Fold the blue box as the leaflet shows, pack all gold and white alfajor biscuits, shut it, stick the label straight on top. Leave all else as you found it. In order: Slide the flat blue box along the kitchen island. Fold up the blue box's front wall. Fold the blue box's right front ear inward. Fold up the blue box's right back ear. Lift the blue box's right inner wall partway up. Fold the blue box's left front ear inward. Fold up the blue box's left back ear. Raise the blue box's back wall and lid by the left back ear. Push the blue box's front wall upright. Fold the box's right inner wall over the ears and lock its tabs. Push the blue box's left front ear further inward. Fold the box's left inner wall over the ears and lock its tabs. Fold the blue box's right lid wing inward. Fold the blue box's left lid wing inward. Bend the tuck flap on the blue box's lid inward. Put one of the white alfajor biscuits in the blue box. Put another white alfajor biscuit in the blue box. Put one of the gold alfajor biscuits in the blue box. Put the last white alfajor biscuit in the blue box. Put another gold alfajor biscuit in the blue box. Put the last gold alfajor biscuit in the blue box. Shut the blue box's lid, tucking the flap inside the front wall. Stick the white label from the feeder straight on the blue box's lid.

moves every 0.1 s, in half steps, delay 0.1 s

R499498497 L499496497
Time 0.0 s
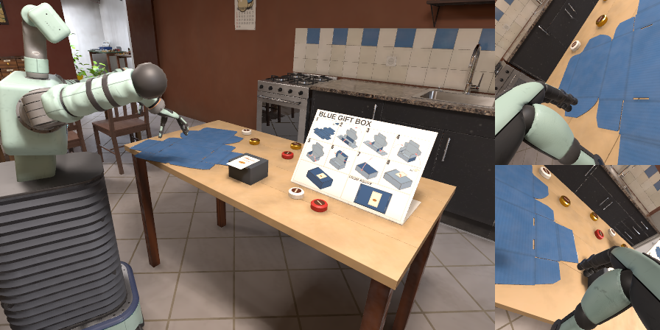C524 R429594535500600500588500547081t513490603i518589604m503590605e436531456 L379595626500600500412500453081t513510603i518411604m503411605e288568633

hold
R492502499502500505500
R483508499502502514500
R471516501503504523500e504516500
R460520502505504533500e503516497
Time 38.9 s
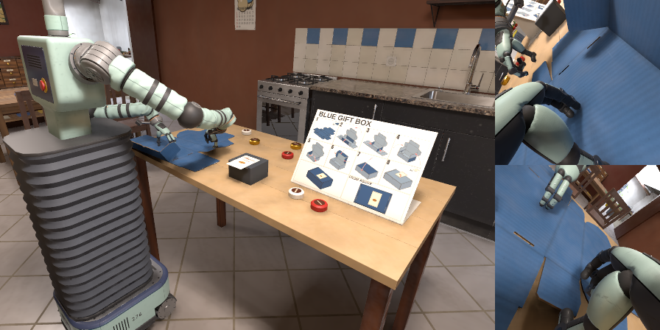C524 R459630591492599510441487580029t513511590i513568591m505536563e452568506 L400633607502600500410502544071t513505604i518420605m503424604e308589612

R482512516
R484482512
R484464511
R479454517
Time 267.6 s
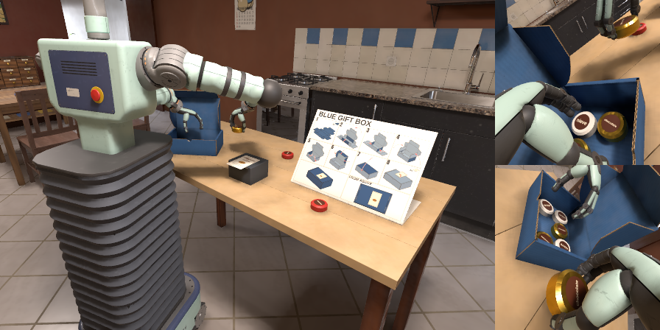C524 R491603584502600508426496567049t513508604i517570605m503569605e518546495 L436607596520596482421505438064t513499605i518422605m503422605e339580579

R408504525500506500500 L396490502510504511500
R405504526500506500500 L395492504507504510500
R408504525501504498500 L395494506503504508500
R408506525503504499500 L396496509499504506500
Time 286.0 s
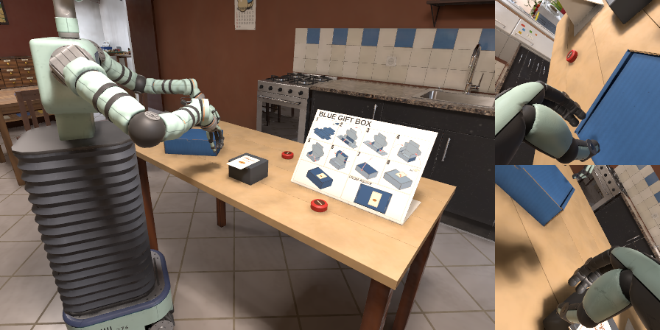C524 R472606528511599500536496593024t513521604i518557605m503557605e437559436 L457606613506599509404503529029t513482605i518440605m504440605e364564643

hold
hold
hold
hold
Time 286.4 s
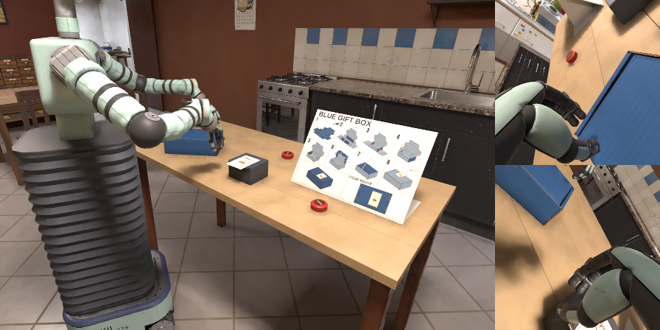C524 R472606528511599500536496593024t513521604i518557605m503557605e437559436 L458606613506599509404503529029t513482605i518440605m504440605e364564643

hold
R499498497497496497500
R502500490493488490500
R504500482489478484500e498496495
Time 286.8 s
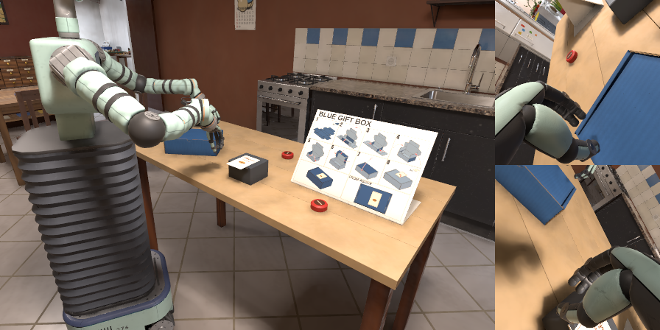C524 R472606527513599498534497594024t513521604i518557605m503557605e437558436 L458606613506599509404503529029t513482605i518440605m504440605e364564643

R506500476484468478500e497496492
R508500473480460471500e498494490
R508502466475452467500e497492488
R512500462470444463500e496488485
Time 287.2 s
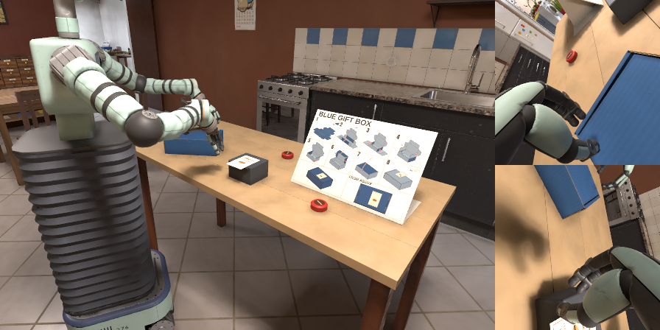C524 R475606522533594492507506600024t513521604i518557605m503557605e436557434 L458606613506599509404503529029t513482605i518440605m504440605e364564643

R515498461466436459500e494486484
R515498461465430456500e495484482
R515496461463426455500e493484482
R514492463461422454500e493484482
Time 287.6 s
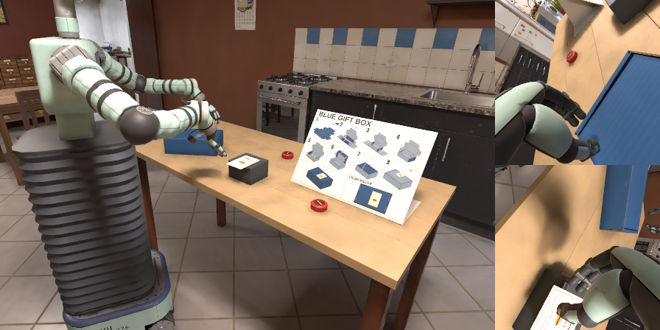C524 R480606513565576496465535587024t513521604i518557605m503557605e435554430 L458606613506599509404503529029t513482605i518440605m504440605e364563643

R515488467461420454500e493482482
R511490470460420456500e493482482
R508490473459422458500e494482484
R505490478462424462500e493484486
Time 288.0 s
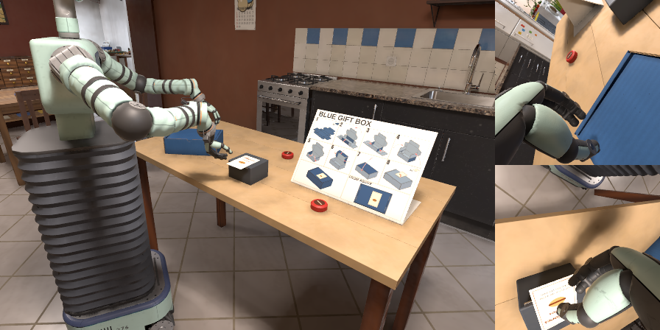C524 R484604507582552524443572540024t513521604i518557605m503557605e433550425 L458606613506599509404503529029t513482605i518440605m504440605e364564643

R501490483466428468500e495482487
R498490484469436471500e494486489
R495492487472442475500e493490490
R494494489477450479500e495490491
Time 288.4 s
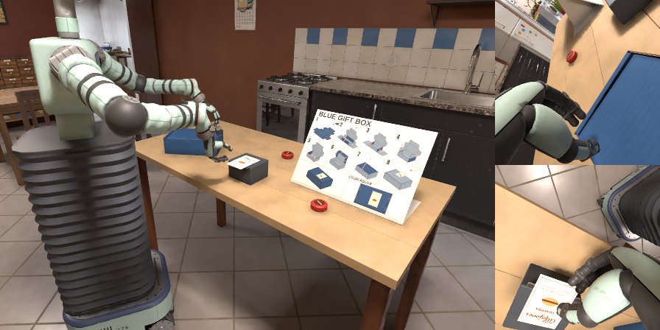C524 R484602504573542554455589491024t513521604i518557605m503557605e431546421 L458606613506599509404503529029t513482605i518440605m504440605e364564643

R495494491481462483500e498492495
R495496496488472488500e499494497
R496496498492482492500
hold
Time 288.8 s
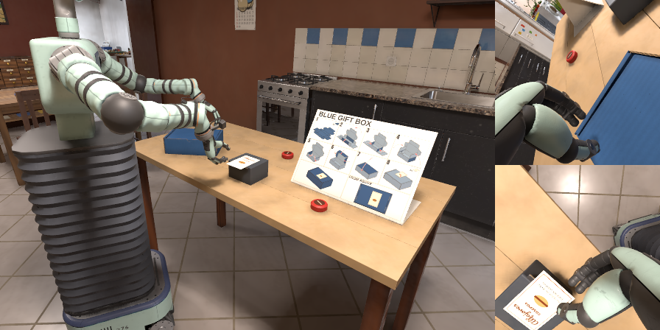C524 R483601502561542567471591470024t513521604i518557605m503557605e430544420 L458606613506599509404503529029t513482605i518440605m504440605e364563643

hold
R496534500500500500500
R496568500
R498548499500500500500
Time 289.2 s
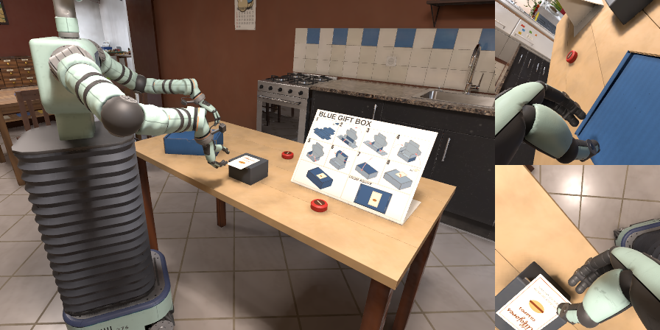C524 R483607502560542568472591468024t513521604i518557605m503557605e430545420 L458606613506599509404503529029t513482605i518440605m504440605e364563643

hold
hold
hold
R505516513
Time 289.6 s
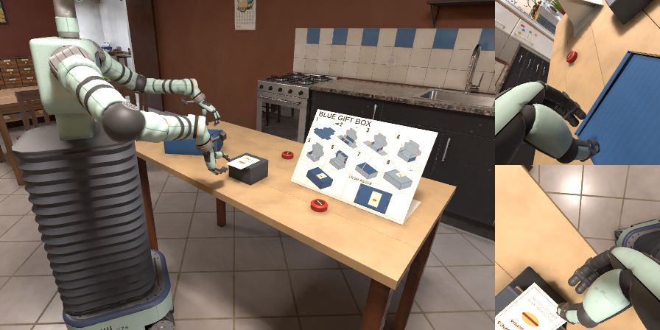C524 R483611502560542568472591468024t513521604i518557605m503557605e429549421 L458606613506599509404503529029t513482605i518440605m504440605e364563643

R515532526
R522522529
R524508530
R524500530
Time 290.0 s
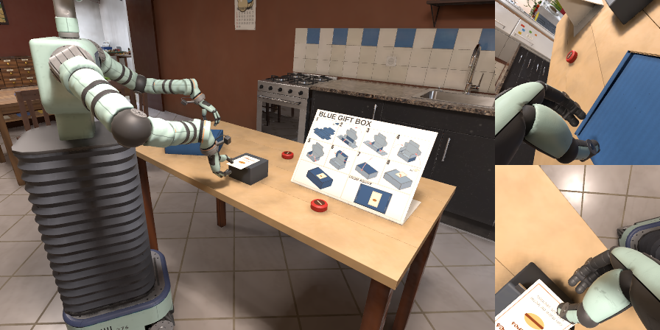C524 R487617508560542568472591468024t513521604i518557605m503557605e431554426 L458606613506599509404503529029t513482605i518440605m504440605e364563643

R521498527
R512496516
hold
hold
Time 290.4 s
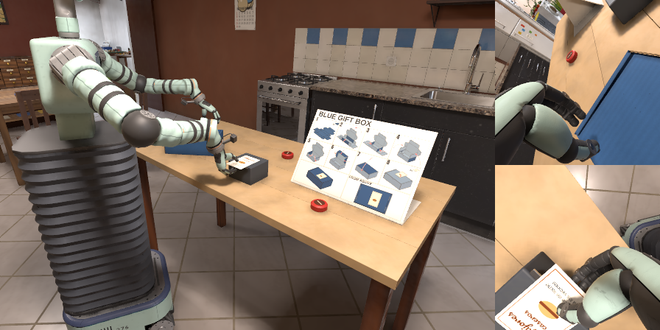C524 R491617513560542568472591468024t513521604i518557605m503557605e435556432 L458606613506599509404503529029t513482605i518440605m504440605e364563643

hold
Rt500504500i500495500m500496500
hold
Rt500504500i500495500m500495500
Rt500504500i500495500m500495500
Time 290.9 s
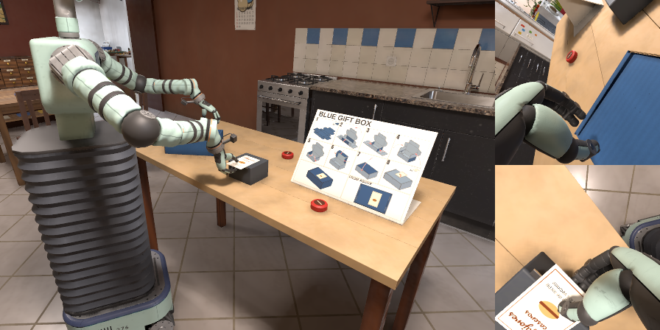C524 R491617512560542568472591468017t513524604i518553605m503554605e435556432 L458606613506599509404503529029t513482605i518440605m504440605e364563643

Ri500495500m500495500
Rt500503500i500494500m500495500
Rt500503500i500494500m500495500
Rt500504500i500494500m500495500
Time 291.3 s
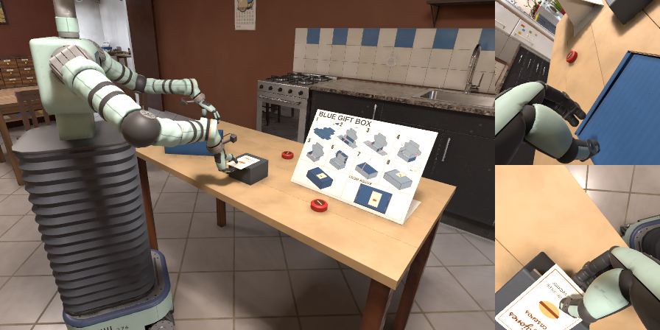C524 R491617512560542568472591468008t513528604i518548606m503548605e435556432 L458606613506599509404503529029t513482605i518440605m504440605e364563643

Rt500504500i500495499m500495500
Rt500504500m500496500
Rt500504500
Rt500503499i500497499m500499499
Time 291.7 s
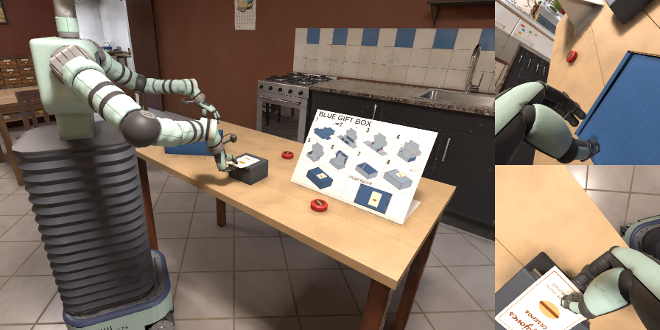C524 R491617513560542568472591468000t513531604i518543605m503543605e435556432 L458606613506599509404503529029t513482605i518440605m504440605e364563643

Rt501508497i499493498m500497498
Rt501514494i499490496m500495497
Rt501515494i499489496
Rt501516494i499489495
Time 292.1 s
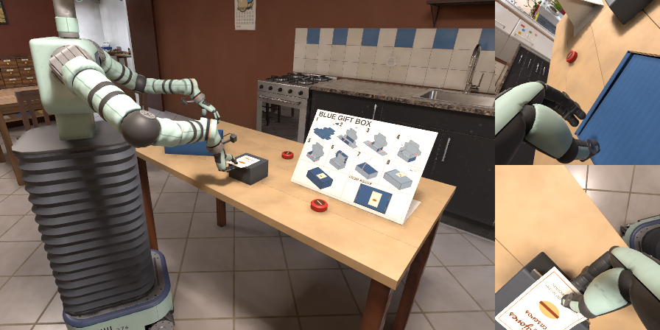C524 R491617512560542568472591468000t513532604i518541605m503541604e435556432 L458606613506599509404503529029t513482605i518440605m504440605e364563643

Rm501496498
hold
hold
hold
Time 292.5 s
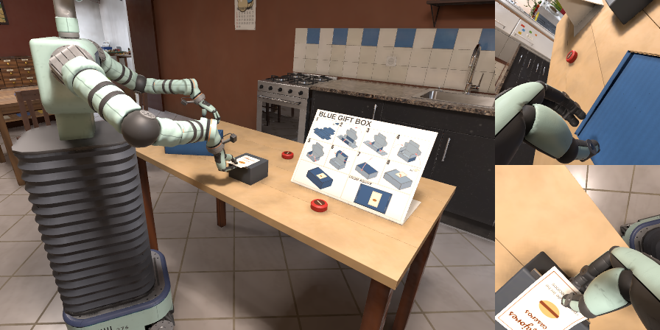C524 R490617513560542568472591468000t513532604i519540605m504541604e435556432 L458606613506599509404503529029t513482605i518440605m504440605e364563643

hold
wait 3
R495470496497500503500 L467492525493504490500
R492442492492500508500e512468492 L435486552487508479500
R491422496489500510500 L422484562484510476500
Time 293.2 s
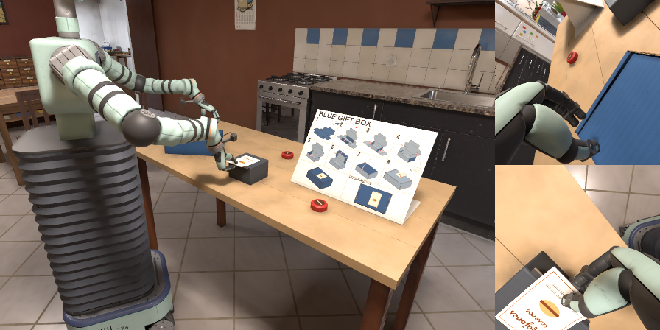C524 R491615512560544567471590468000t513533604i519540605m504542605e435555431 L455605615509599507405507530029t513482605i518440605m504440605e360563645

R492412503487500510500t502515494 L422486562484510476500
R489412515487496510500 L425488561484510478500
R484420532489492510500 L428488560484510478500e408466516
R468448558492488508500 L430488561484508478500e409488499
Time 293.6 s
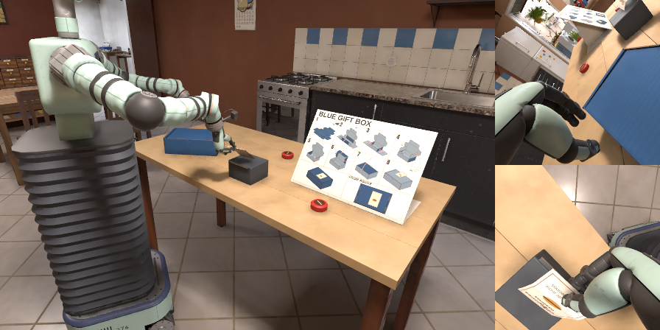C524 R488597513556554564465584459000t513533604i519540605m504542605e440544431 L439602628527596495410527535029t513482605i518440605m504440605e336557653

R451478581497484503500 L429488563484508476500e413522479
R445492590499480502500 L429488563484510476500
R444494591500480500500 L431488557486508476500
R445494590500482500500 L456490535491504485500
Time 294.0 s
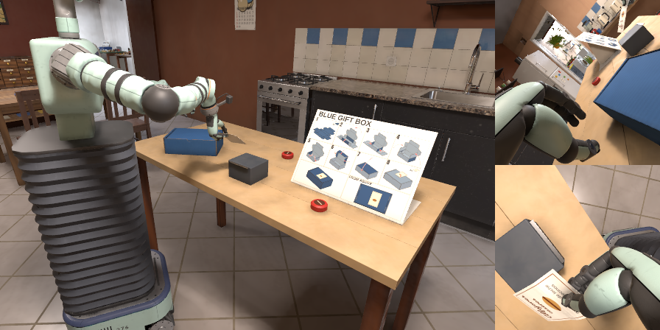C524 R479591529546558567468582452000t513533604i519540605m504542605e447543442 L424600641542589481419546537029t513482605i518440605m504440605e317560649

R445496590502480501500
R446498588502480501500t503516494i497490495
R447498586502482501500
R446496588500480500500
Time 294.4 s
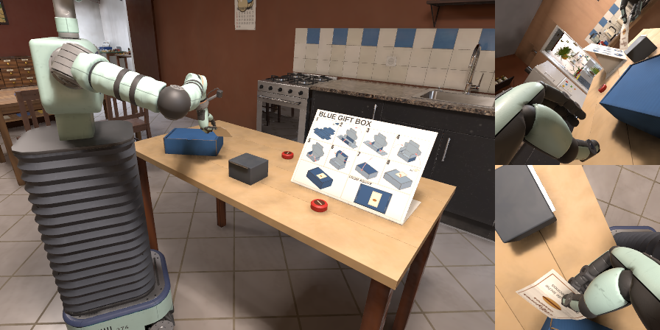C524 R466591550536558573475582448000t513533604i519540605m504542605e452546459 L419599646548585477423553536029t513482605i518440605m504440605e312564646

R444494587500480500500e502516586
R444494587502482501500e495514585 L496496498
R446496588502482501500e493506586
R447496586501480498500e487504588
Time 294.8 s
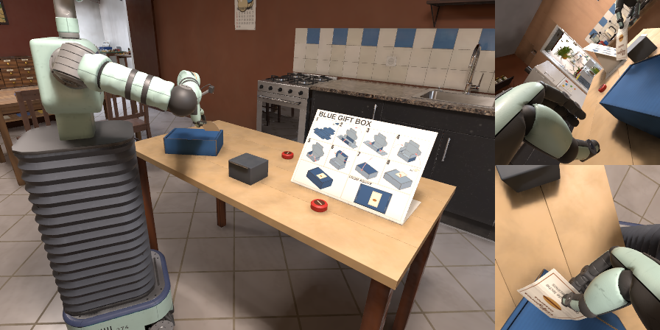C524 R454591570524558578482581445000t513533604i518540605m504542605e452548478 L419599646548585477423553536029t513482605i518440605m504440605e312563646

R447496586501480498500
R446496588502482501500
R449496580502482501500
R468494547
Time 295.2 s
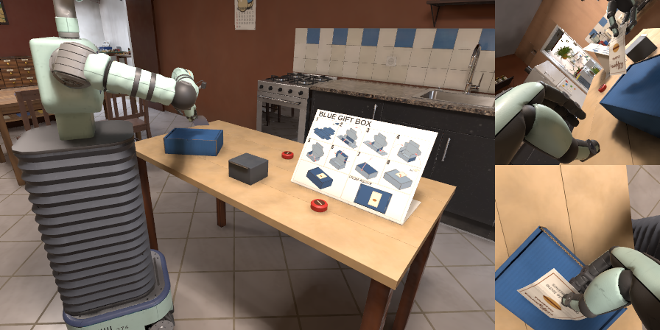C524 R441591591513558580491581443000t513533604i518540605m504542605e448548499 L419599646548585477423553536029t513482605i518440605m504440605e312563646

hold
R500496496
hold
hold
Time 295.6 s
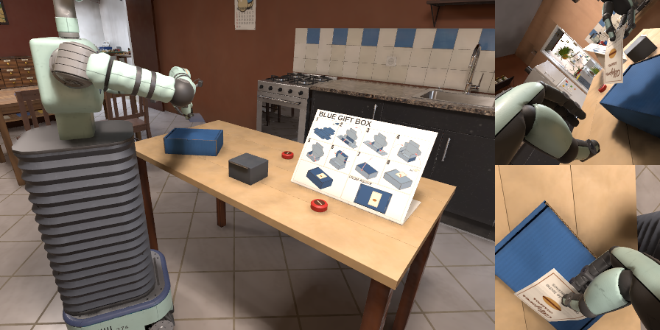C524 R437590597509558581493582443000t513533604i518540605m504542605e446548504 L418599646548585477423553536029t513482605i518440605m504440605e312563646

hold
hold
R501498498
hold
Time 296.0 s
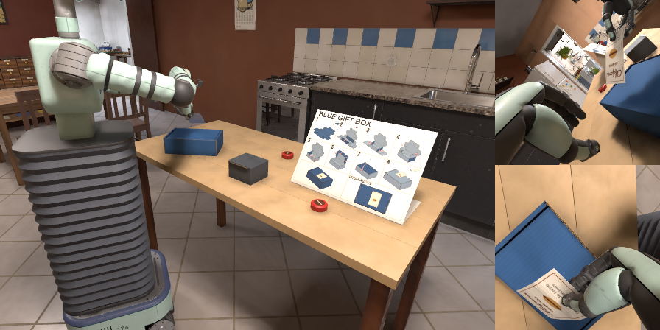C524 R437590597509558581493582443000t513533604i518540605m504542605e446548504 L418599646548585477423553536029t513482605i518440605m504440605e312563646

hold
hold
hold
R498522504502500505500
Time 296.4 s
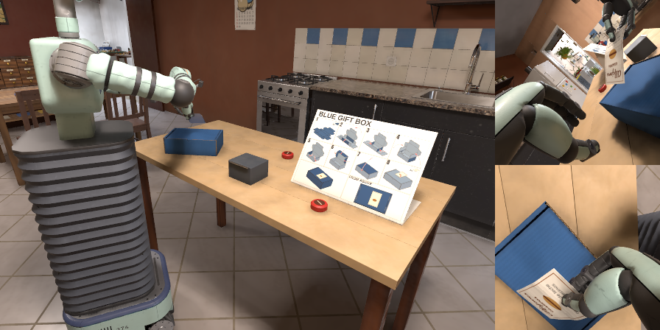C524 R438591597509558581493582443000t513533604i518540605m504542605e446548504 L419599646548585477423553536029t513482605i518440605m504440605e312563646

R497544507502500510500 L503500493
R498542504500500509500 L528512466
R500532500 L552522437
R500526491501500503500 L559522425
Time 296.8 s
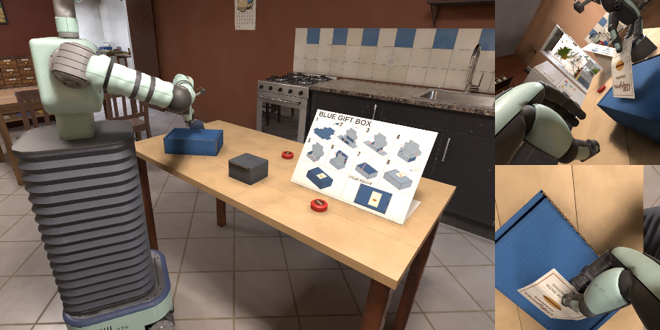C524 R437599598506558581489581443000t513533604i518540605m504542605e443553505 L423602641548585477423553536029t513482605i518440605m504440605e314565645

R498526484t504516493m500496498 L557516425
R496528483 L553508425e551510503
R495530482 L547504429501502498500e550504505
R496532485 L542508435
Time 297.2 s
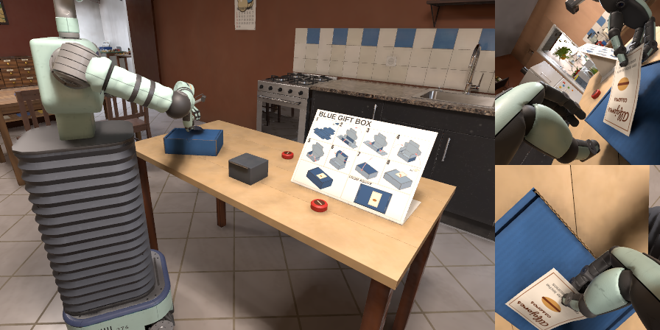C524 R437606596505558582488582443000t514533604i518540605m504542605e442557503 L436606625548585477423553537029t513482605i518440605m504440605e325569645

R497530488 L536514444
R498516490 L521522463
L505528485
L500518496
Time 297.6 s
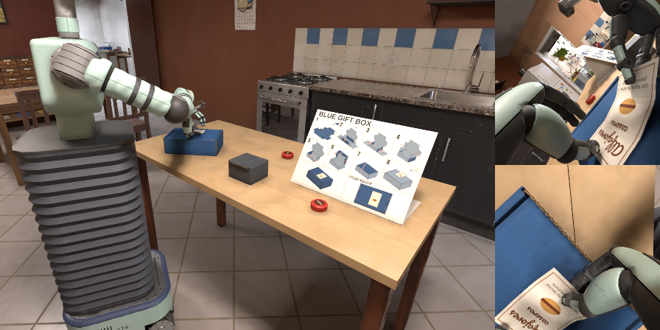C524 R437611594505557582488582443000t514533604i518540605m504542605e441561500 L443610616548585477424553537029t513481604i518440605m504440605e334572644

hold
Lt500507501
Lt500508501
Rt502512496i498492497m500497499 Lt500509502
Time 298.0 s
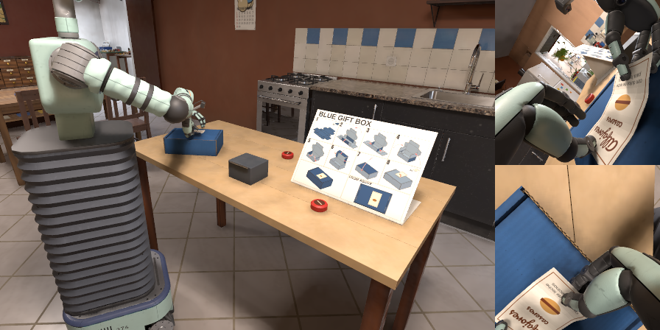C524 R437611594505557582488582443000t514533604i518541605m504542605e441561500 L442611616548585477424553537024t513476603i518440605m504440605e334573643

Rt501504499i499497499m500499500 L499504497t500510502
Rt500499500i501500500m500501500 Lt500511502
R498498499t501499500i501501500 Lt500513502
Rt501499500i501505501m500502500 Lt500514502
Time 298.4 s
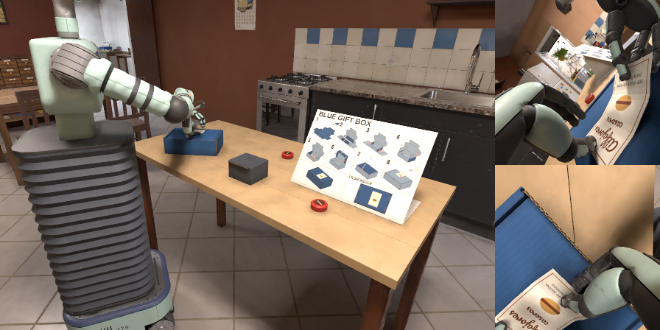C524 R437611594505557582488582443000t513531605i518540605m503543605e441561500 L442611616548585477424553537024t513477603i518440605m504440605e334573643

Rt500499499i500505500m500503500 Lt500515502
Rt500495499i501511500m500508500 Lt500516502
Rt499489500i501519500m500513500 Lt500516502
Rt499491500i501520497 Lt500517502
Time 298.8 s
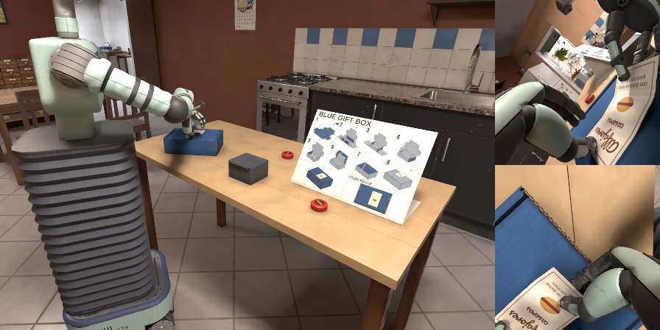C524 R437611594505557582488582443006t514528604i518546606m503548605e441561500 L442611615548585477424553537025t513478604i518440605m504440605e334573643

Rt499495500i499513498m500509500 Lt500518501
Rt500499500i499503500m500508501 Lt500519501
Ri499500502m500508501 Lt500520501
Rm500509501 L499506497
Rm500510501 L496506489t499521501
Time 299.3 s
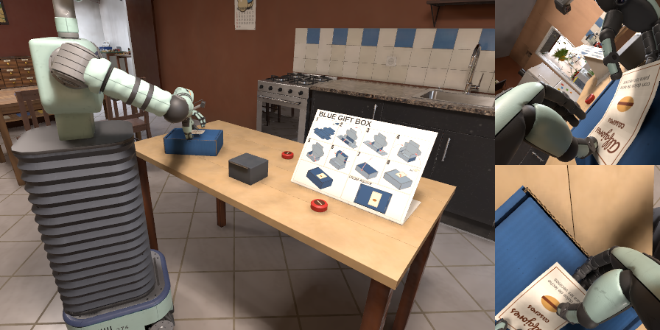C524 R437611594505558582488581443022t513521604i518559605m504553604e441561501 L443611615548584477424553537026t513478604i518440605m504440605e334573643

Rm500511502 L495508481t499521501
Rm500511502 L495508476t501522501
R500502491m500512502 L495508472t504521500
R497500472m500512502 L496510470t509521500
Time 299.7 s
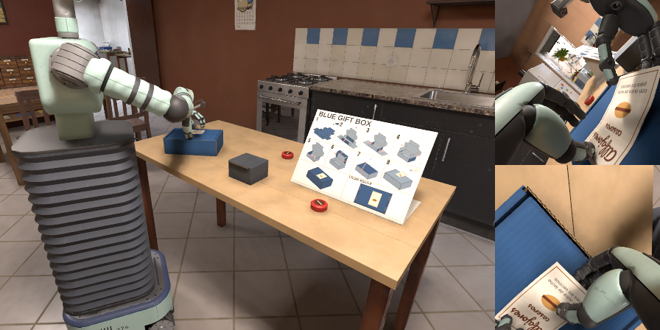C524 R437611594505558581488581443023t513521604i518558605m504554604e441560501 L442611613548585477424553537028t506481604i518440605m504440605e334572644

R496498450m499512503 L496510470t512519500
R500492436m499512503 L494512469t514518501
R504484432e515502437 L493512466t516517501e501508494
R514470429m499503500 L493512457t517516501
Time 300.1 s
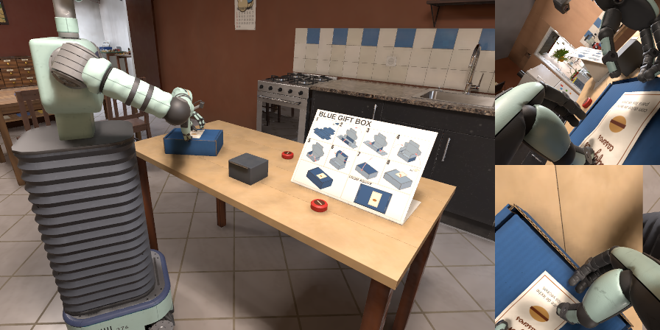C524 R436610585505558582488581443026t513521604i518558605m504562606e444561492 L442610609548585478424553538032t505484603i518440605m504440605e334572644

R524458430m500494499 L492512448t517516501
R529454430500500500500m500492498 L492512444t516514501
R530454428m501493499 L492512444t516514501
R530452428 L491512446t513513500
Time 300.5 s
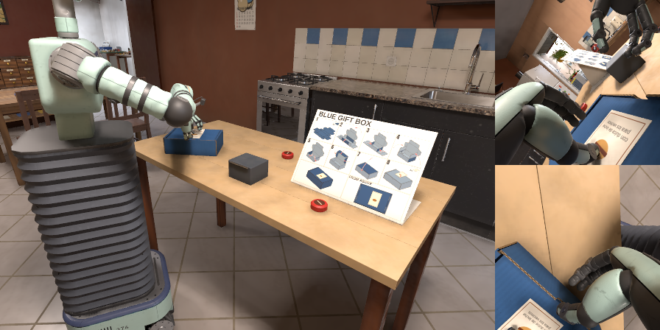C524 R441602570506557582488582444026t513521604i518558605m503561606e449557477 L441610600548585478424553538033t513485604i518440605m504440605e334577639

R527456433 L491506450t508512500
R516472459 L490478469
R504488486 L483450495t505510500
L471440522t494497501
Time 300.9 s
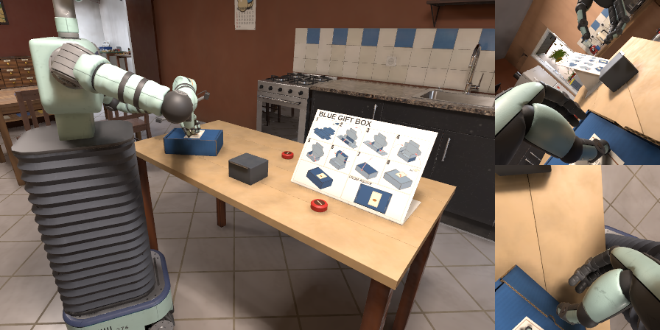C524 R446594557506557582488582444024t513521604i518558605m504558605e451550464 L439609591547585477424553538040t524492605i518440605m504440605e332584632

L458448545t491489500
L451458557t490488500
L448466563t493492499e449426552
L450470563t496496499e450414550
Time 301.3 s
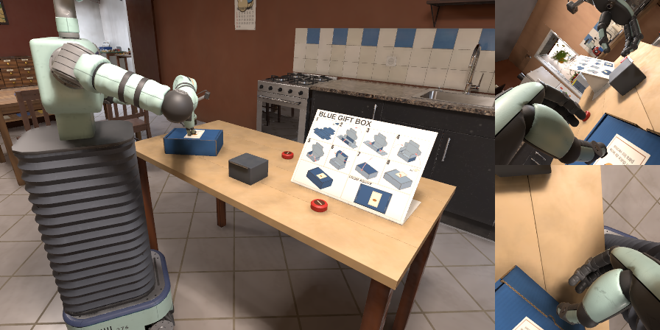C524 R446594557505557582488582443024t513521604i518558605m504558605e451549464 L431598599548585477424553537034t516486605i518440605m504440605e323574641

L455472559e459404548
L471482535e476436529
L491494511e494480508
Le501498503
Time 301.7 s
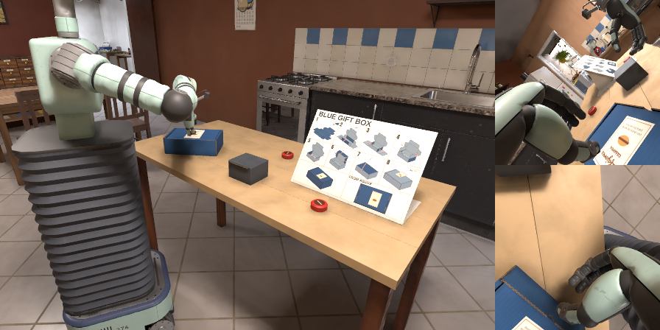C524 R446594557505557582488582443024t513521604i518558605m504558605e451549464 L422593611548585477424553537030t513482604i518440605m504440605e314557650

L499498497500498500500
hold
L499496497500500500500
hold
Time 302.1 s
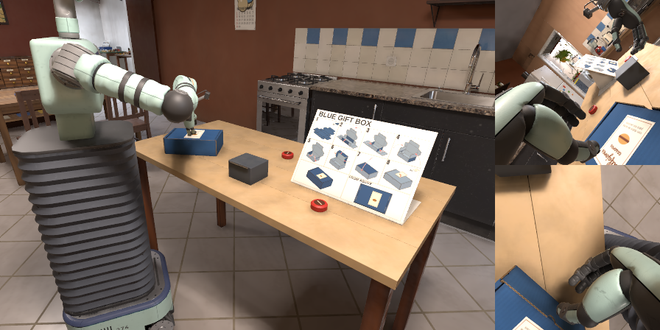C524 R446594557505557582488582443024t513521604i518558605m504558605e451549464 L421593611548585477424553536030t513482604i518440605m504440605e314557650

R499498497
hold
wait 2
L498498495
hold
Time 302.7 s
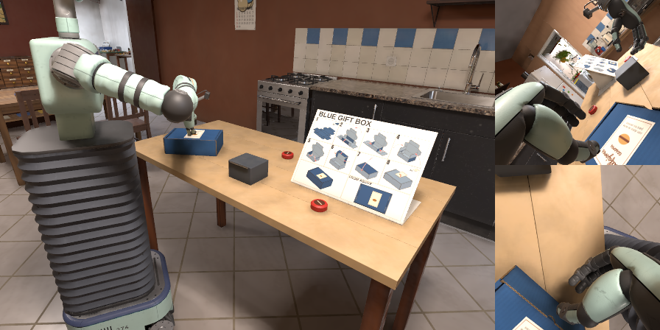C524 R446594557505557582488582443024t513521604i518558605m504558605e451549464 L422593611548585477424553537030t513482604i518440605m504440605e314557650

hold
hold
R506488481t500493500i500506500m500507500 L488488517t500506500i500494500m500494500
R515480467t500488500i500512500m500512500 L479480537t500511500i500488500m500488500
R517478462t500483500i500516500m500517500 L477478542t500516500i500484500m500484500
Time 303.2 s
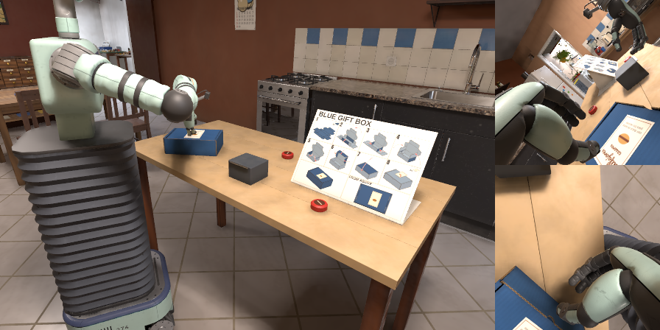C524 R447593556505557582488582443027t513520604i518559605m504559605e451549462 L421592613548585477424553537032t513483604i518439605m504439605e313554651

R517478462t500482500i500517500m500517500 L478476540t500515500i500485500m500485500
R517478462 L478476540
R519478462 L477478542
R519478462e491488466 L479478543
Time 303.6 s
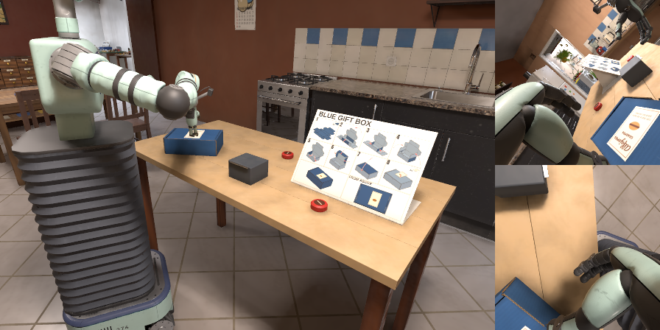C524 R451589548506557582488582444065t513501604i518579606m504578606e451544454 L416587622548585477424553537067t512500604i518421606m504421606e306551649

R516478463 L479478543
R516478463 L477478542
R515478465 L479480539
R510486478 L488486523
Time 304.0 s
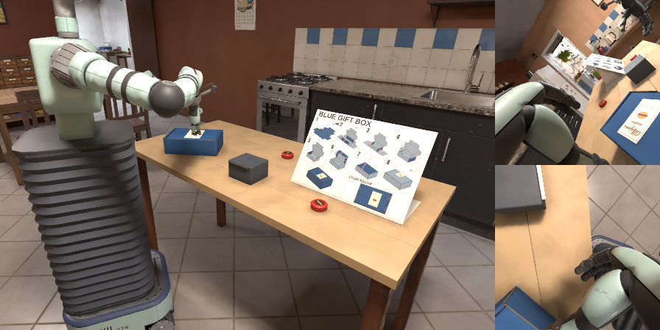C524 R456584540506557582488582444070t513498604i518580605m504580605e449541446 L411583633548585477424553537070t512502604i518420606m504420605e301552647

L496494505
hold
hold
hold
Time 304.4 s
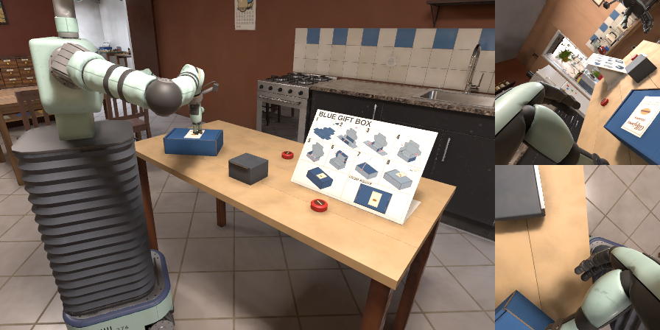C524 R457583537505557582488582443070t513498604i518580605m504580605e448539444 L409581636548585477424553537070t512502604i518420606m504419605e300551646

hold
hold
hold
hold
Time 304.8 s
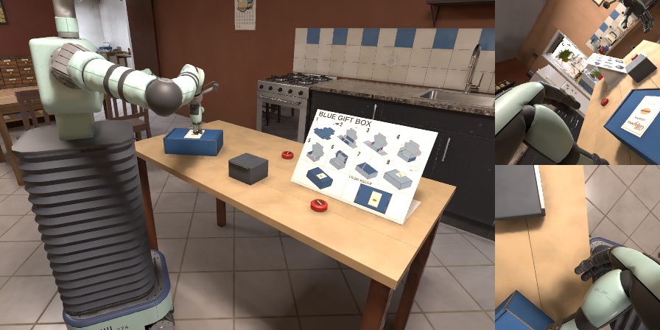C524 R457583537505557582488582443070t513498604i518580605m504580605e448539444 L409581636548585477424553537070t512502604i518420606m504419605e300551646

R499498497
hold
hold
hold
